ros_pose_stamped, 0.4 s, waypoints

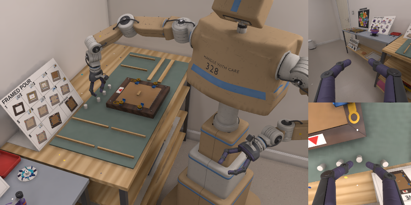R 243 -684 875, 0 0 -100, 100 8 0, 31, tips 0 -24 146, 0 23 147. L 332 179 969, 90 -33 -27, -35 -94 0, 42, tips 0 30 146, 0 -29 147. Base. Camera 1165 511 1937, -61 -51 -61, -65 76 1
right_pose: {position: {x: 0.2428, y: -0.6836, z: 0.8746}, orientation: {x: 0.679, y: 0.734, z: 0.001, w: 0.000}}
right_gripper: {position: 0.0306}
right_thumb: {thumb_x: 0.0000, thumb_y: -0.0240, thumb_z: 0.1461}
right_index: {index_x: 0.0000, index_y: 0.0232, index_z: 0.1468}
left_pose: {position: {x: 0.3315, y: 0.1793, z: 0.9694}, orientation: {x: 0.784, y: -0.140, z: 0.595, w: 0.107}}
left_gripper: {position: 0.0422}
left_thumb: {thumb_x: 0.0000, thumb_y: 0.0297, thumb_z: 0.1462}
left_index: {index_x: 0.0000, index_y: -0.0292, index_z: 0.1467}
base: {forward: 0.0000, left: 0.0000, turn_left: 0.000}

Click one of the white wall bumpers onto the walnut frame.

right_pose: {position: {x: 0.2399, y: -0.6879, z: 0.8623}, orientation: {x: 0.679, y: 0.734, z: 0.000, w: 0.002}}
right_thumb: {thumb_x: 0.0000, thumb_y: -0.0241, thumb_z: 0.1461}
right_index: {index_x: 0.0000, index_y: 0.0225, index_z: 0.1469}
left_pose: {position: {x: 0.3313, y: 0.1793, z: 0.9694}, orientation: {x: 0.784, y: -0.139, z: 0.595, w: 0.108}}
left_gripper: {position: 0.0425}
left_thumb: {thumb_x: 0.0000, thumb_y: 0.0299, thumb_z: 0.1459}
left_index: {index_x: 0.0000, index_y: -0.0297, index_z: 0.1465}
base: {forward: 0.0001, left: 0.0001, turn_left: 0.000}
